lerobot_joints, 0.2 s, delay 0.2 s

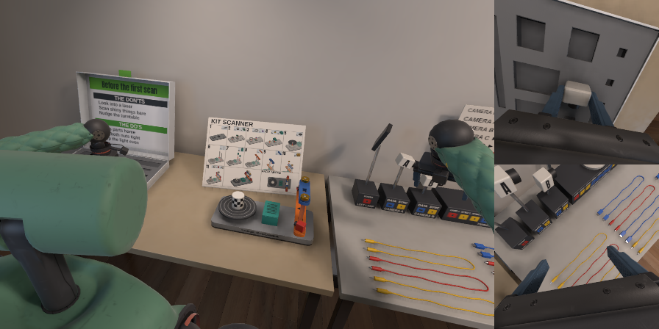R joints 115 85 -90 106 -108 101 -135, 653 -710 255, 32 -35 -88, -53 -84 14, 110. L joints 95 73 -88 117 94 -95 -45, 653 427 62, 0 0 -100, -100 -1 0, 45. Torso joints 476. Base. Camera -105 -267 679, 85 16 -50, 21 -98 6
{"right_j1.pos": 114.9, "right_j2.pos": 85.4, "right_j3.pos": -90.0, "right_j4.pos": 106.2, "right_j5.pos": -107.9, "right_j6.pos": 101.0, "right_j7.pos": -135.3, "right_grip.pos": 100, "left_j1.pos": 94.7, "left_j2.pos": 72.9, "left_j3.pos": -87.7, "left_j4.pos": 116.9, "left_j5.pos": 94.1, "left_j6.pos": -95.0, "left_j7.pos": -45.2, "left_grip.pos": 41, "t1.pos": 476.5, "forward.pos": 0.0, "left.pos": 0.0, "turn_left.pos": 0.0}

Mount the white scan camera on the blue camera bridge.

{"right_j1.pos": 114.9, "right_j2.pos": 85.5, "right_j3.pos": -90.0, "right_j4.pos": 106.2, "right_j5.pos": -107.9, "right_j6.pos": 101.0, "right_j7.pos": -135.3, "right_grip.pos": 100, "left_j1.pos": 99.0, "left_j2.pos": 70.9, "left_j3.pos": -86.1, "left_j4.pos": 116.2, "left_j5.pos": 97.9, "left_j6.pos": -99.4, "left_j7.pos": -43.4, "left_grip.pos": 36, "t1.pos": 477.0, "forward.pos": 0.0, "left.pos": 0.0, "turn_left.pos": 0.0}
